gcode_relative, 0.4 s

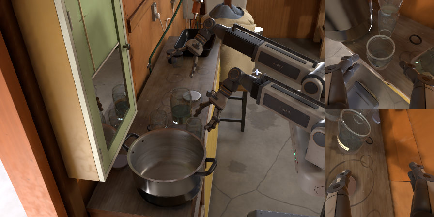R 676 -313 215, 56 54 -63, 78 -7 63, 126, tips 0 -75 146, 12 74 147, -12 74 147. L 531 -9 106, 57 41 -71, 58 -82 0, 91, tips 0 54 146, 12 -54 147, -12 -54 147. Camera 390 1185 1013, 21 -80 -57, -98 -21 -7

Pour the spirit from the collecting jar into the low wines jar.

T2 G91 G1 X25.5 Y17.2 Z-27.4 A-0.1 B-0.2 C0.0 S72.3
T2 M100 (thumb) 0.0 -7.2 -0.9
T2 M100 (index) 0.0 12.1 -0.8
T2 M100 (middle) 0.0 12.0 -0.8
